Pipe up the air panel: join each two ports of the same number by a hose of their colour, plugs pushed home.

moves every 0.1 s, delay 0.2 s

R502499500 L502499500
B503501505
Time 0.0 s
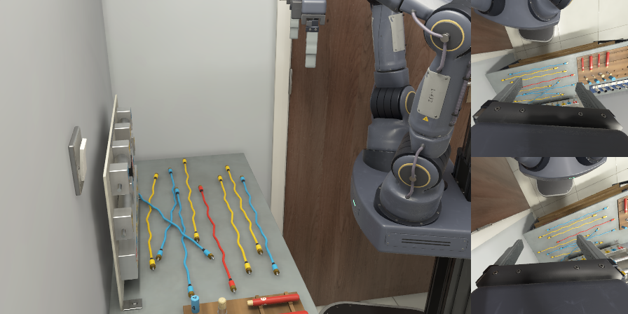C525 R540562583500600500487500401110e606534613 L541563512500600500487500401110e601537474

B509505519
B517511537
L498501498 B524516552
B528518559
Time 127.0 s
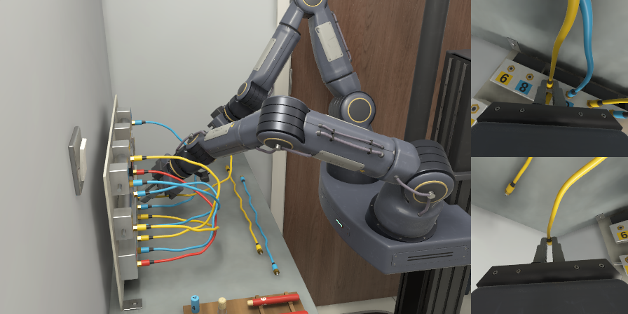C525 R477648600439573532454500411010e551542606 L438662535427567511518534408011e524586475

hold
R501497498499499500500 L505498500
R494492491494495499500 L519497502
R487485481488491498500 L533495504
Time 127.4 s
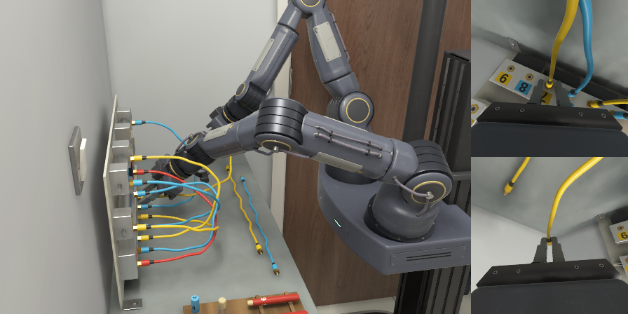C525 R476648599439573531454500411010e552542606 L438662535426567511518535408023e524585475

R483481473485489499500 L535487502
R481480467485488500500 L529479497500501500500
R479481464485487501500 L531471494
R482485464485487502500 L537468494
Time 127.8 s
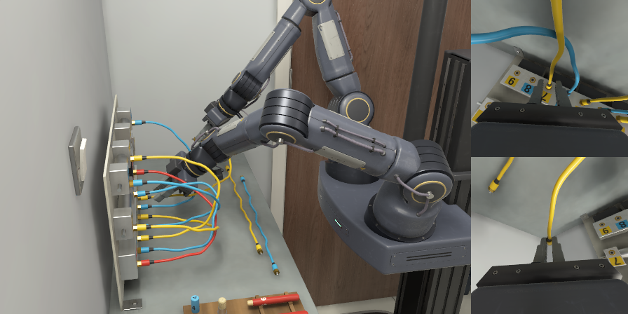C525 R471643593438578514464488408010e556541608 L448659536426567511518535408023e527580473

R487492467485488503500 L539467494
R492498471485489505500 L540469494
R499505475485490507500 L540473491498499500500
R505510478486491509500 L539479487496497499500
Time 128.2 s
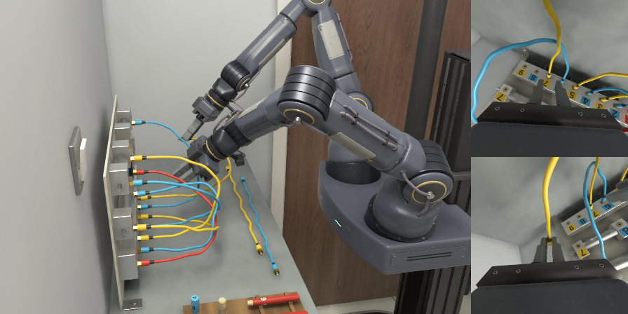C525 R463637576436575482484464408010e555543612 L465645534426566512517535408023e539564466

R504505484486490508500e488504497 L538484484495495498500
R500498489486489506500 L537488481494494498500
R493495493485488503500 L536493480493494498500
R484493493486488501500 L536496477493493498500
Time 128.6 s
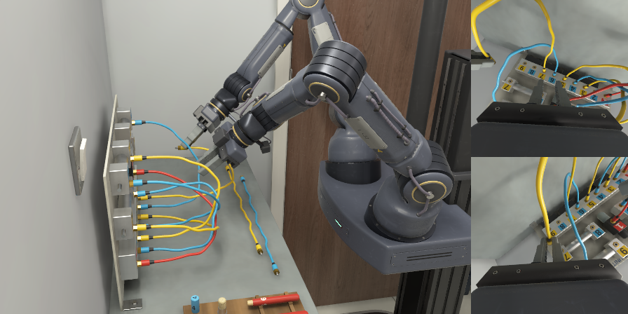C525 R463640568433562461500446416010e551544611 L480637529427568506521530407023e547556464

R470495492491492500500 L534498476493492498500
R460498491 L531500477492492497500e510492501
R460499491 L529502477492492497500e508494501
R470499494 L525502480493493497500e507495502
